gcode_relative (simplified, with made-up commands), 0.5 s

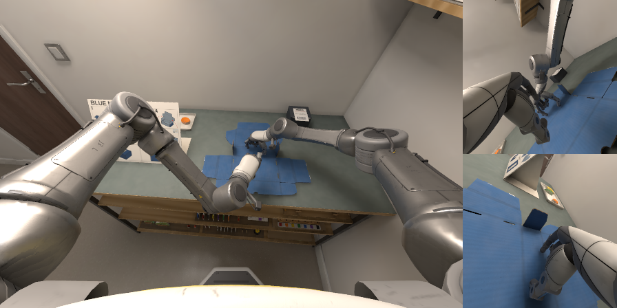R 719 -124 15, 1 1 -100, 57 82 1, 43, tips 12 10 129, 16 91 132, 7 47 80, -11 44 71. L 529 -87 131, 55 -13 -83, -72 44 -54, 28, tips 15 -20 122, 17 -81 123, 7 -47 80, -11 -44 71. Base. Head 0 50. Camera 128 -1 701, 64 0 -77, 0 -100 0

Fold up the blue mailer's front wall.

T1 G91 G1 X-0.3 Y-0.2 Z0.2 A0.0 B0.0 C0.0 S46.5
T2 G91 G1 X-36.1 Y4.2 Z-75.0 A0.2 B10.0 C1.1 S27.7
